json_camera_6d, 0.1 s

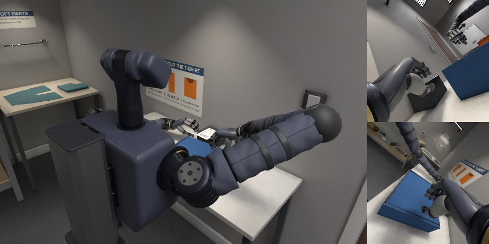R 146 117 1052, -26 76 60, -72 -57 40, 25, tips 15 27 124, 21 67 125, 4 66 125, -13 68 122, -27 69 109. L 57 58 1353, 78 59 -21, -38 71 59, 26, tips 15 -27 125, 21 -67 125, 4 -68 125, -12 -68 122, -27 -70 109. Base. Camera 1549, 1 -90 -44
{"right": {"position": [0.146, 0.117, 1.052], "rotation": [-0.642, 0.327, -0.694, -0.720, -0.568, 0.398], "gripper": 0.025, "thumb": [0.015, 0.027, 0.124], "index": [0.021, 0.067, 0.125], "middle": [0.004, 0.066, 0.125], "ring": [-0.013, 0.068, 0.122], "little": [-0.027, 0.069, 0.109]}, "left": {"position": [0.057, 0.058, 1.353], "rotation": [-0.498, 0.374, -0.782, -0.383, 0.715, 0.586], "gripper": 0.026, "thumb": [0.015, -0.027, 0.125], "index": [0.021, -0.067, 0.125], "middle": [0.004, -0.068, 0.125], "ring": [-0.012, -0.068, 0.122], "little": [-0.027, -0.070, 0.109]}, "base": [0.000, 0.000, 0.000]}

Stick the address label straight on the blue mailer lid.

{"right": {"position": [0.146, 0.117, 1.052], "rotation": [-0.642, 0.327, -0.694, -0.720, -0.568, 0.398], "gripper": 0.025, "thumb": [0.015, 0.027, 0.125], "index": [0.021, 0.066, 0.125], "middle": [0.004, 0.066, 0.125], "ring": [-0.013, 0.068, 0.122], "little": [-0.027, 0.069, 0.109]}, "left": {"position": [0.063, 0.060, 1.350], "rotation": [-0.498, 0.374, -0.782, -0.383, 0.715, 0.585], "gripper": 0.024, "thumb": [0.015, -0.028, 0.124], "index": [0.022, -0.067, 0.125], "middle": [0.004, -0.067, 0.125], "ring": [-0.012, -0.067, 0.122], "little": [-0.027, -0.070, 0.109]}, "base": [0.000, 0.000, 0.000]}
